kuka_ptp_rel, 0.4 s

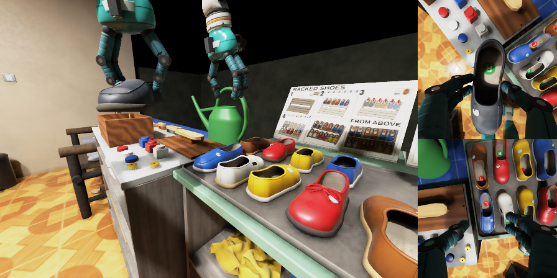R joints 138 33 -102 58 -69 88 14, 628 -50 219, 12 -16 -98, -81 -58 0, 64, tips 0 -41 145, 12 40 146, -12 40 146. L joints 110 62 -56 109 -90 102 -17, 509 138 230, 21 1 -98, 1 -100 0, 47, tips 0 33 145, 12 -30 146, -12 -32 147. Torso joints 389. Base. Head 0 15. Camera 189 0 202, 97 0 -26, 0 -100 0

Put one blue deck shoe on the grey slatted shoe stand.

R: PTP_REL {A1 -5.75, A2 -0.58, A3 -1.51, A4 3.04, A5 -3.34, A6 -6.56, A7 2.92}
R: GRIP(64.0)
L: PTP_REL {A1 0.31, A2 -0.77, A3 -0.14, A4 -0.84, A5 -0.29, A6 -0.01, A7 -0.55}
L: GRIP(32.4)
SET_base({forward 0.2, left 0.3, turn_left 0.02})
